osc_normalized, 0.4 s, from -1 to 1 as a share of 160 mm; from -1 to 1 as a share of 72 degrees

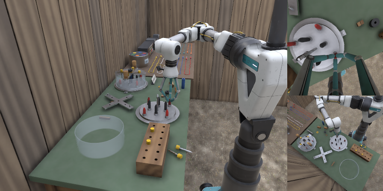R 323 -307 62, 0 0 -100, -96 -28 0, 5, tips 0 -8 198, 8 5 198, -8 6 198. Base. Camera 489 738 625, -2 -89 -45, -100 3 -2

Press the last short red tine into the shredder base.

[0.001, -0.002, -0.046, 0.000, 0.000, 0.000, 0.74, 0.000, 0.000, 0.000, 0.000, 0.000, 0.000, 0.000, 0.000, 0.000, 0.000, 0.000, 0.000]
